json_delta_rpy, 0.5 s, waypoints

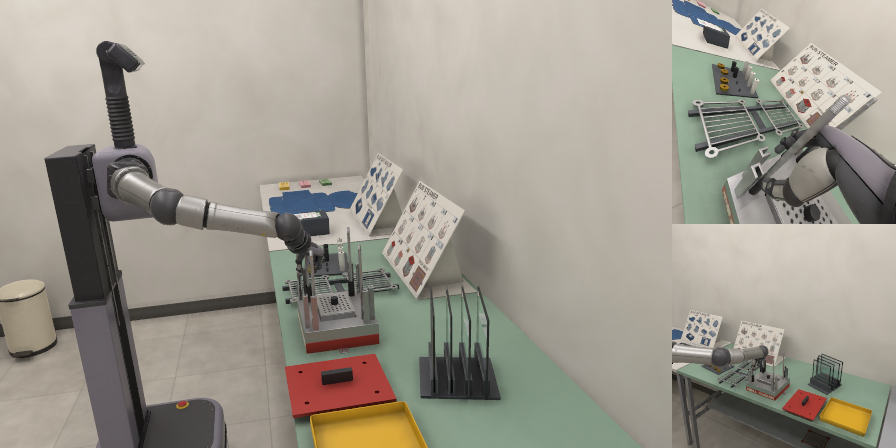R 543 -343 933, -15 27 -95, 87 49 0, 32, tips 12 17 104, 21 62 105, 6 63 105, -8 35 49. Base. Camera 409 -1777 1503, 15 94 -29, 98 -17 -6

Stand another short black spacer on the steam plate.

{"arm": {"position": {"x": 9.3, "y": 40.7, "z": 123.0}, "rotation": {"roll": 1.3, "pitch": 0.4, "yaw": -6.1}, "grip": 0.46, "thumb": {"thumb_x": 0.7, "thumb_y": -3.3, "thumb_z": 0.9}, "index": {"index_x": -0.4, "index_y": 3.5, "index_z": -0.1}, "middle": {"middle_x": -0.1, "middle_y": 1.8, "middle_z": -0.1}, "ring": {"ring_x": 0.0, "ring_y": -1.0, "ring_z": 5.0}}, "base": {"forward": 0.0, "left": -0.1, "turn_left": 0.0}}
